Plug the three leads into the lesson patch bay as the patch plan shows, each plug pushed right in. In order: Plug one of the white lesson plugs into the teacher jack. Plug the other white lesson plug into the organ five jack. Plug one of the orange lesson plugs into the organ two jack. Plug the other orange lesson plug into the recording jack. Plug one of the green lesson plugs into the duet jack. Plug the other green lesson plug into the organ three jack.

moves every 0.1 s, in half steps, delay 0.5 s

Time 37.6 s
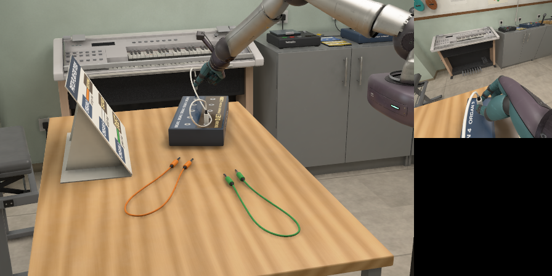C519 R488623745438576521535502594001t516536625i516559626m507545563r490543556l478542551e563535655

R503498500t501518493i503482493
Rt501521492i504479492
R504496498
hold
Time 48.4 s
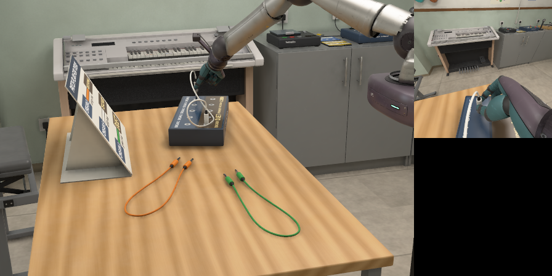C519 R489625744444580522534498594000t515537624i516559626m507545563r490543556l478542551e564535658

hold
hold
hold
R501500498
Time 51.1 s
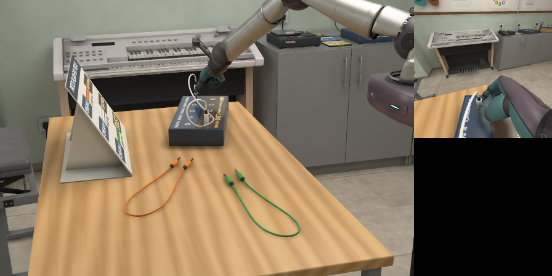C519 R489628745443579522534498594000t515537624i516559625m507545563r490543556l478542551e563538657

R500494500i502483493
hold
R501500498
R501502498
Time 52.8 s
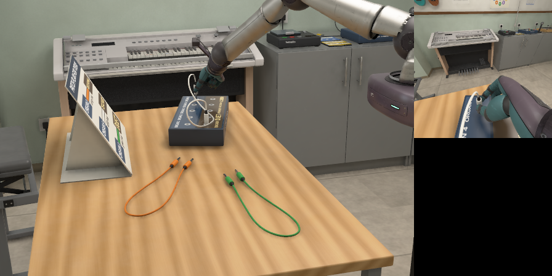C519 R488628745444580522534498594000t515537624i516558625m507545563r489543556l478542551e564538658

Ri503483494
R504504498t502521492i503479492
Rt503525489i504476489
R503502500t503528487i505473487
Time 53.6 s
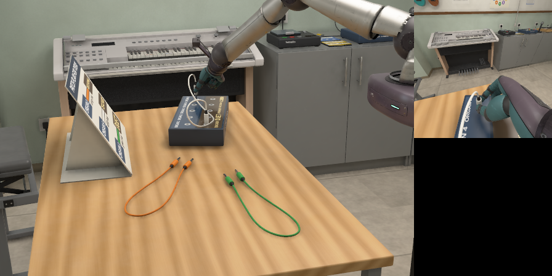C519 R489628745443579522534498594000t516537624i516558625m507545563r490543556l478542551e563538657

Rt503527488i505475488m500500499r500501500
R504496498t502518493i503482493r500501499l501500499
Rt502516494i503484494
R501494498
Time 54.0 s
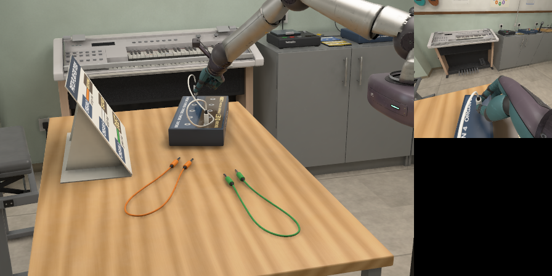C519 R489628745444579522534498594000t516537624i516558625m507545563r490543556l478542551e563538658

R498492499m500500501
hold
R500494497t502519493i502481492r500500501l500500501
R501498498t503523491i503477490
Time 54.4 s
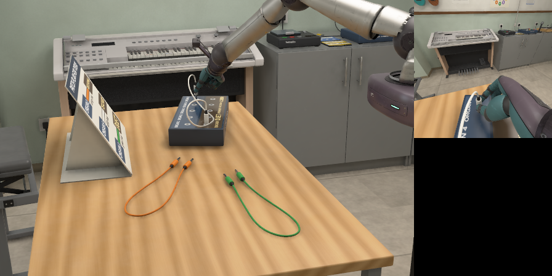C519 R489628745444579522534498594000t516537624i516559626m507545562r490544555l478542550e563538657

R501500498t504526489i504474488
R501502498t505530486i506471485
R501504498t504526489i505475488
R501506498t503517494i503483493m500500499r500500499l500500499
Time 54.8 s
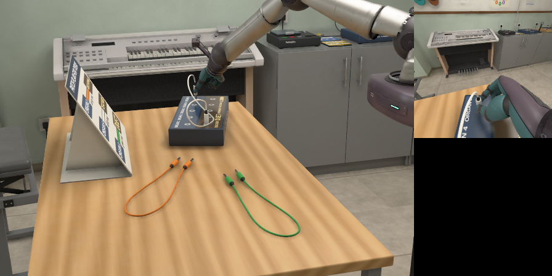C519 R488628745444580522534498594000t515537624i516558626m507545563r490544555l478542550e563538658

R504506498t503519493i503482493l501500500
Rt503523491i504478491
Rt503526488i504474488m500500501
Rt504530486i506471486
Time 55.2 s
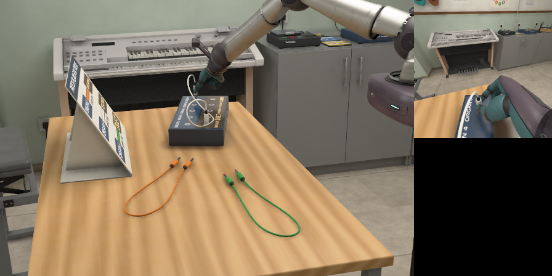C519 R488628745443579522534498594000t515537624i516558625m507545563r490544556l478542551e563538658

R502500497t504533484i506468483
Rt504534483i506466481
hold
R501502498
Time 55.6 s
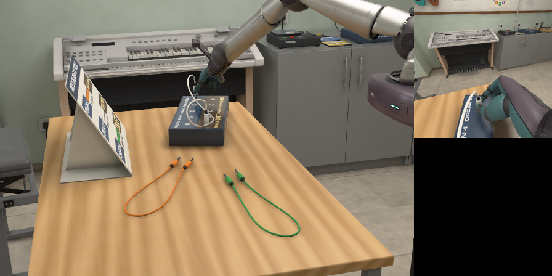C519 R488629745443579523534498594000t516537624i516558625m507545562r490543555l478542551e563539658

R503500500
hold
hold
hold
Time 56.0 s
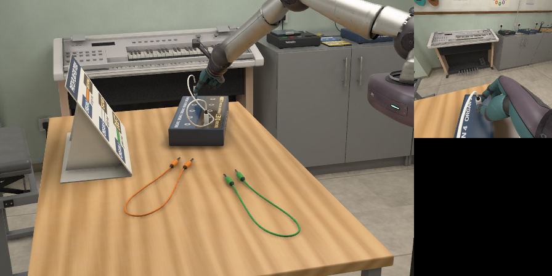C519 R489629745444579522534498594000t516538624i516558625m507545563r490543555l478542551e563539657

hold
R503498500
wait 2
Rt504529486i506470485
R502500497t502522491i504478490m500500499
Rt502515494i503484494
R501500498t501516494
R498498499t502520492i504480492
R498496499t501518493i502482492
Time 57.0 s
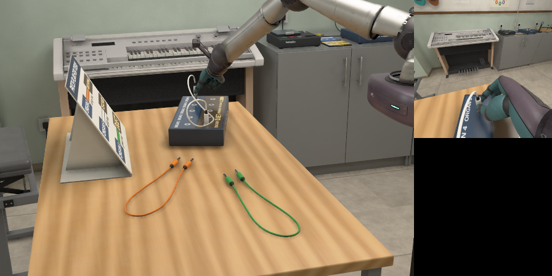C519 R489629745444579522534498594000t516538624i516558625m507545563r490543555l478542551e563538658

R498494499t502520492i502479491
R500492500t503524490i503476489m500500501
R502494501t503521492i501478490
R500494500t504523490i498475488
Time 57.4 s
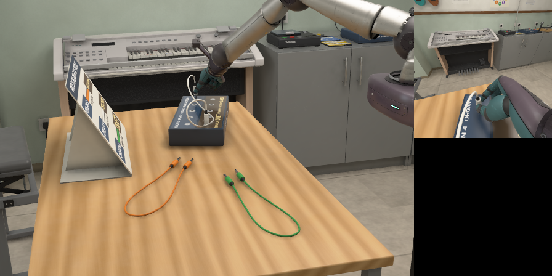C519 R489629745444579522534498594000t516537624i517558626m507545562r490543555l478542551e563539658

R503500500t507525489i504474488
R504502498t506517494i503482493m500500499
R503504500t506515495i503484494
Rt505516494
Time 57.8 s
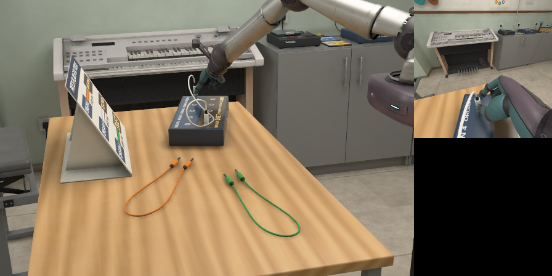C519 R489629745444580522534498594000t514538624i519558626m507545562r490543555l478542551e564538658

R501504498t505520492i504480492m499500501
Rt505524490i504477490
R500500497t504527487i502473486
R500498497t504530485i502470483
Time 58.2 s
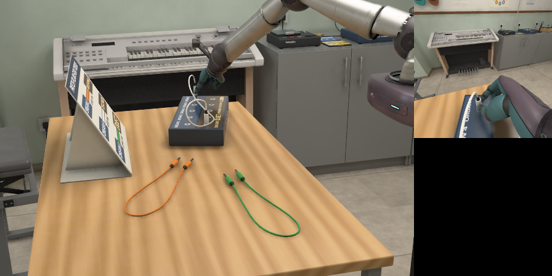C519 R489629745443579522534498594000t514538624i516558625m507545562r490543555l478542551e563539658

R502500497t506533483i506468482
Ri506468482
Rt506533483
R497498498t505525487i505475486r500500501
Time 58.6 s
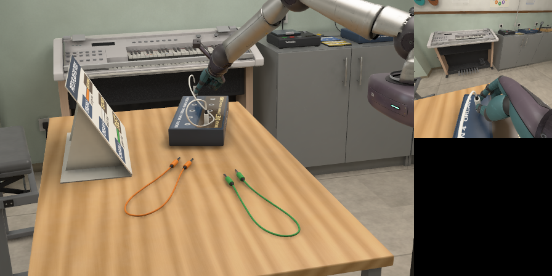C519 R489629745443579522534498594000t516538624i518557625m506545563r490543555l478542551e563539658

Rt502493503i499507502m500499503r500499503l501499503
R500500497t502501500i500499500m500498510r500497510l501497508
R501502496m500499508r500497507l501498506
R502502497r500499504
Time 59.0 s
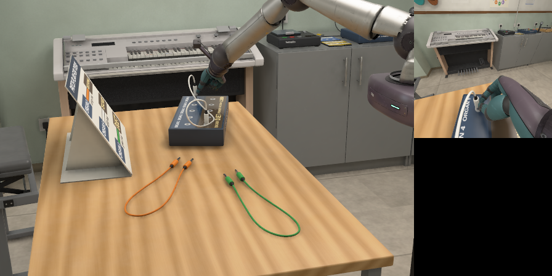C519 R490629745444580522534498594000t514544622i517552623m506545563r490543555l478542551e563538658

R502504497
Rm500500499r500500499
R501504498l500500499
R501502498
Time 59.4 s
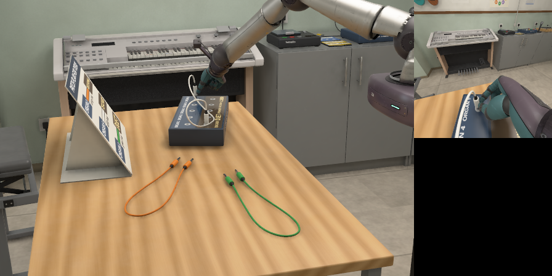C519 R490629745444579522534498594000t513543623i516555624m506543569r490541562l479540556e563538657

R501502498
R502502497
R502504497
hold
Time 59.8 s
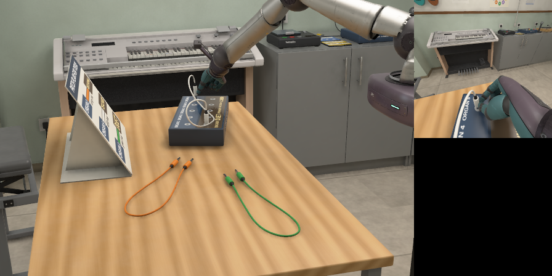C519 R490630744444579522534498594000t514543622i516555624m506544571r490540563l479540557e563539657

R501502498
hold
R503502500
hold
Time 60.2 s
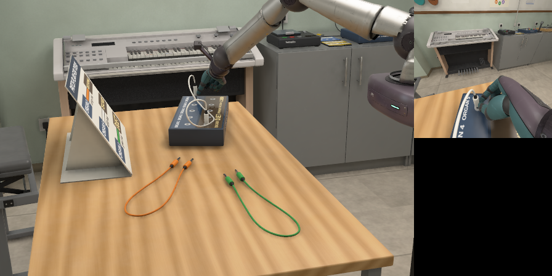C519 R490631744444579522534498594000t514543622i516554624m506544571r490540563l479540557e563539657

R503502500
R501502498
hold
R501502498
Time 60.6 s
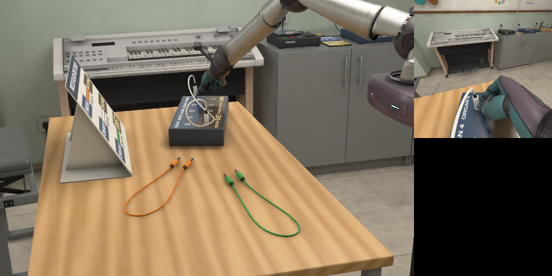C519 R490631744444579522534498594000t514543623i516554624m506544571r490540563l479540557e563539657

R503502500
hold
R503502500
R502502497
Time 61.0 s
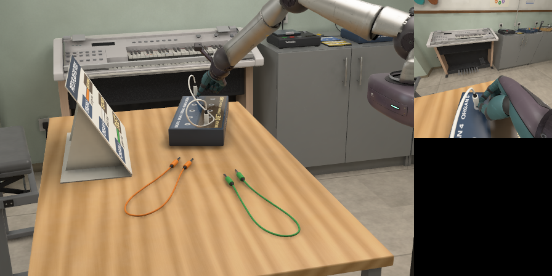C519 R490632744444579522534498594000t514543623i516554624m506544571r490540563l479540557e562540657

R502502497
R501502498
R503502500
R503502500
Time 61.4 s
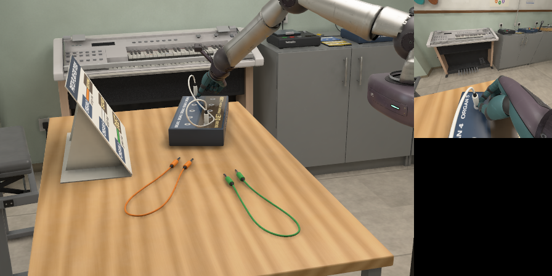C519 R490632744444579522534498594000t514543623i516554624m506544571r490540563l479540557e562540657

hold
R501502498
R501502498t502503499i501496498
Rt502505499i501495498
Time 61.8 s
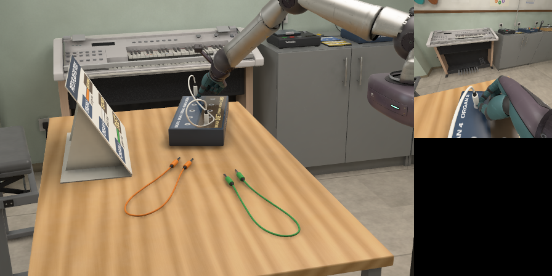C519 R490633744444579522534498594000t514543623i516554624m506544571r490540563l479540557e562541657

R504502498t502506498i501494498m500500499r500501499l500500499
Rt502507498i501493498m500500498r500501498
R504502498t502508497i501492497m500500498l500501498
Rt500496502i499503502m500500501r500500501l501500501
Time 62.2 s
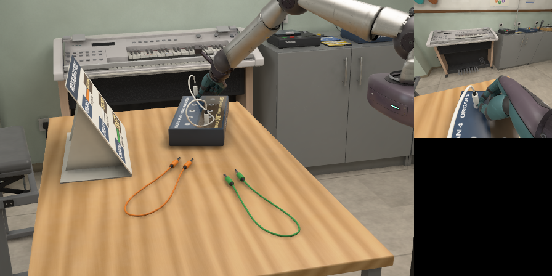C519 R490634744444579522534498594000t514543623i517554624m506544571r490540563l479540557e562541657

R503502500t501500502i500500502m500500505r500499505l501499504
R501498498i500498501
Rt501502499i501494498
Rt501512495i503484494m500500499r500500499l500500499
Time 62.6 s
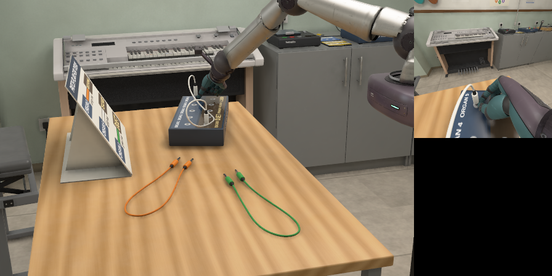C519 R490634744443579522534498594000t515543623i517554624m506544569r490541561l478540555e562541657

Rt502521491i504476490m500500497r500500497l500500497
Rt503524490i505474488m500500497l501500497
R504498498t502521491i503477489
R507496497t502509495i502488494m500500501r500500501l500500501
R510492497t501493499i500504498m500500503r500500502
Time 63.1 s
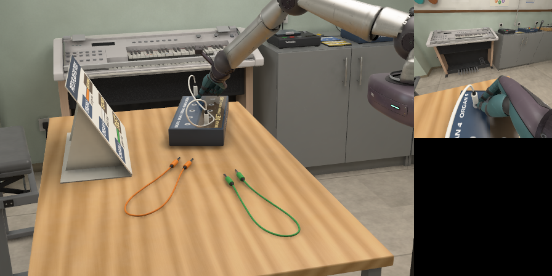C519 R490634744444579522534498594000t515543624i516554626m506544574r490540566l479539559e562541657

R507486497498500499500t500485501i498512500m500500503l500500502
R501478498498500496500t500487501m500500502r500500502l500500502
R497470500496500492500
R494464501494500491500
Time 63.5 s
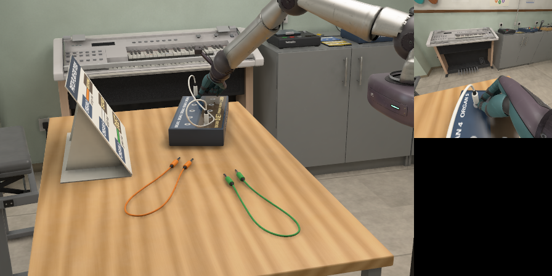C519 R490634744443579522534498594000t515544624i517553626m506544571r490540563l479539556e562541657

R492462504494500488500
R490464503492500487500
R486464505493500485500
R486468502493500485500
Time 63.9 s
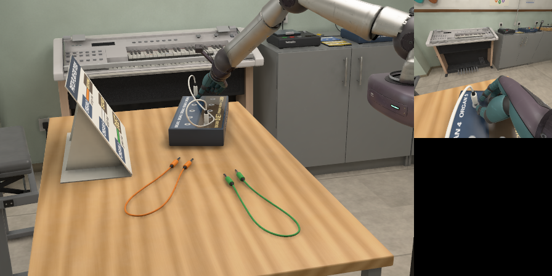C519 R491632744445581522534498594008t515531624i515563625m506544574r490540565l479539559e564539658

R490474503495500486500
R494482501
R497490500498500496500
hold
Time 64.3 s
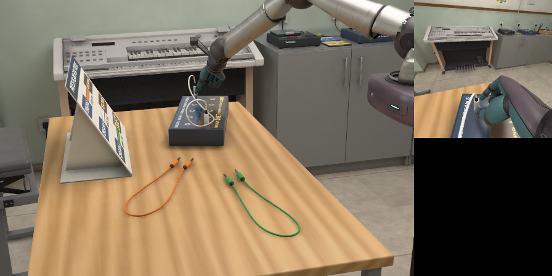C519 R489626745451585518534499594009t515529624i515564626m506544574r490540566l479539559e567538663

R501496498
hold
hold
R503498500t500505500i501494500
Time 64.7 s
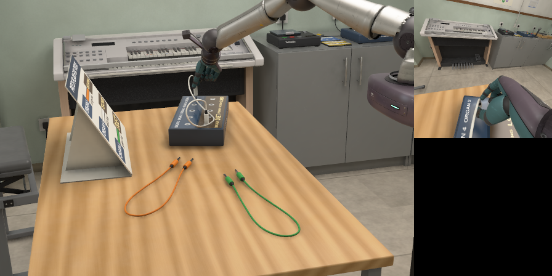C519 R488623745457589516534500594009t515529624i515564626m506544574r490540566l479539559e568539664

hold
Rt500505500i501494500
R503498500t500504500i500494500
Rt500504500i500494500
R503500500t500504500i501494499
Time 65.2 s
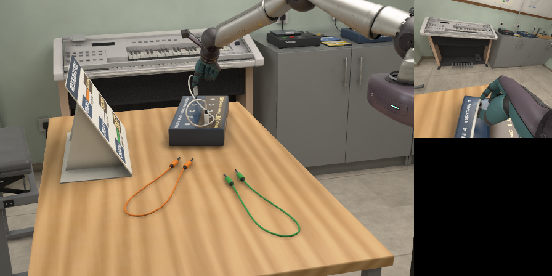C519 R487623745457589516534500594008t515530624i515563626m506544574r490540566l479539559e568540664

R503502500t500502499
R503506500t501508497i502491496m500500498r500500498l500501499
R501510498t501514495i502486494m500500497r500500497l501500497
R502516497t501515495m500500497l501501497
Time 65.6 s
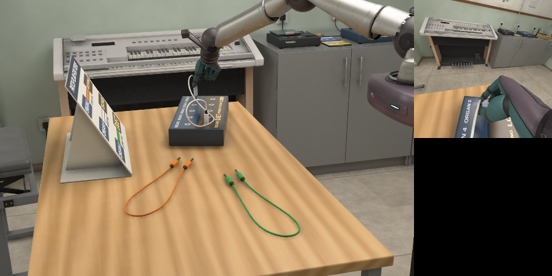C519 R487623745457589516534500594000t515536624i516556626m506544574r490540566l479539559e568540664

R502522497t501514495i502486494m500500497r500500497
R502524497m500500497r500500497l500500498
R502528497m500500497r500500497l500500498
R502532497
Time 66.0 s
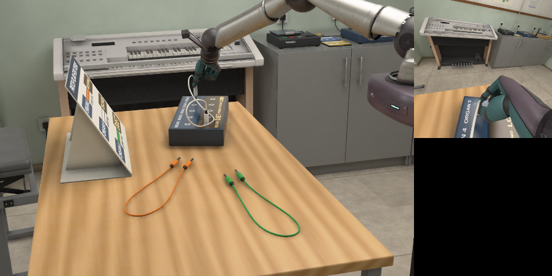C519 R487623746457589516534500594000t516536624i517554625m506544572r490540564l479539558e568540665

R502532497m500500497r500500497l500501498
R502532497
R502534497m500500497r500501498l500501498
R502540497
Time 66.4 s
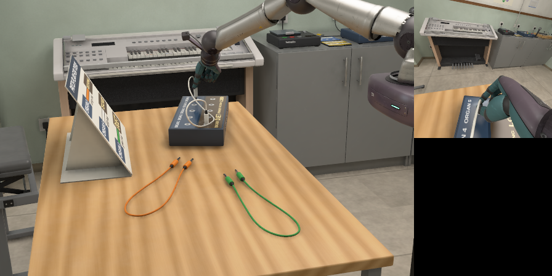C519 R487625746457589516534500594000t516537624i516554625m506544569r491540561l479540555e568542665

Rm500501497r499501499l500501498
hold
hold
R502528494t500507498i501493498
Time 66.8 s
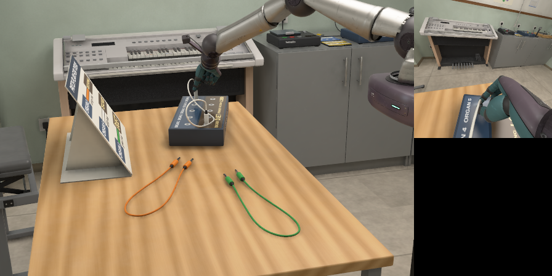C519 R487627746456588517534499594000t516536624i516553625m506544566r491540558l479541553e567544665

R502516494t500501500i500500501m500499501r501500500l500500501
R501508496t500498500i500502500
R501500496t500496500i500504499
R501498496t499490500i498513499m500500502r500499502l501499502
R504492495t498489500i498515500m500498504r500498503l501498503
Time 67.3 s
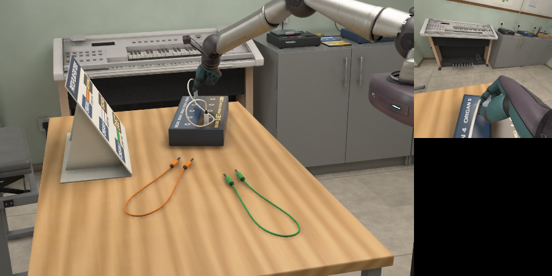C519 R488627746456588517534499594000t517535624i517553625m506545563r490541557l478542551e567544665

R516484492t499495500i498513500m500499507r499499505l501498505
R532472486t499500500i499504501m500500505l500499504
R544452480501498498500i500499501m500500503l500499504e517422480
R547430470502496497500m500500502r500500502l500500502
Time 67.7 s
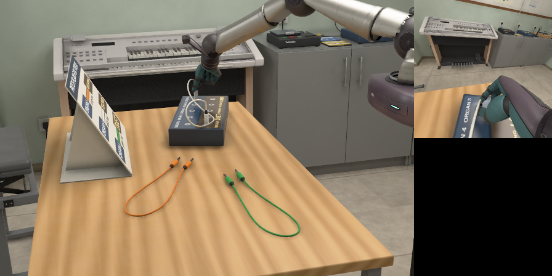C519 R487627746457589516534500594006t517530624i516558624m506544564r491541557l478541552e568543665

R533410445505490486500m500500502r500500502l500500502
R518404417510480475500m500500502r500500502
R499416386514470463500m500501502r500500502
R487434367514464456500r500501502
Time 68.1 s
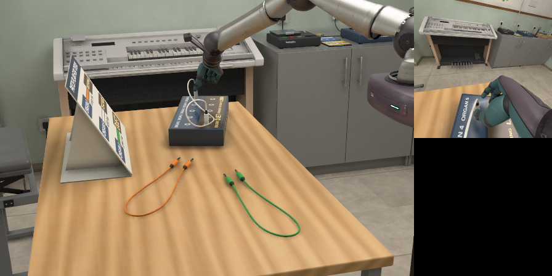C519 R491624744457589516534500594015t515526624i515569625m506543570r490540562l479539558e569536664

R476456356515460452500
R472472354516458450500m500500501
R470484350516456450500
R471490348518454451500e478482425
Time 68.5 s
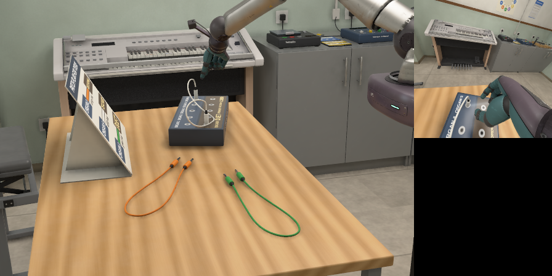C519 R495609732466593517524491597014t515526624i515568626m507543573r490540565l478539559e572518655

R471496346518452451500e477488426
R473500347520452452500e477494426
R474506348518452454500e476500431
R477512348519452457500
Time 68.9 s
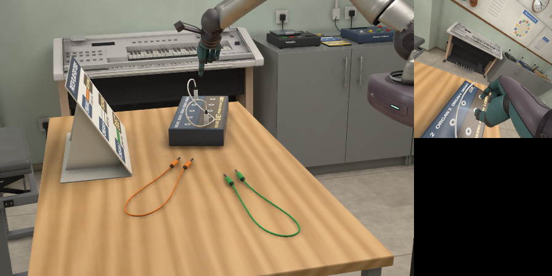C519 R492603707490597521495479598014t515526624i515568626m507543574r490540566l478539559e571511642

R479518349519452457500
R481528348521452458500
R484540352521452458500
R488552356519452460500
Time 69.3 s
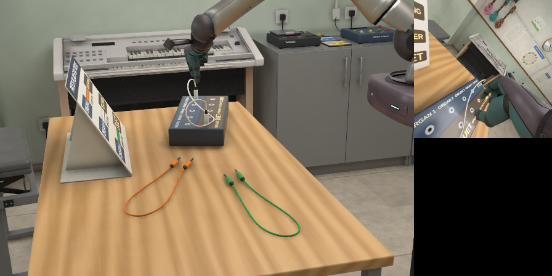C519 R487603681510594532461475589014t515526624i515568625m507543574r490540566l478539559e567509630

R493568364518454461500
R497582372516454465500
R499590386513458468500
R502590402510464473500
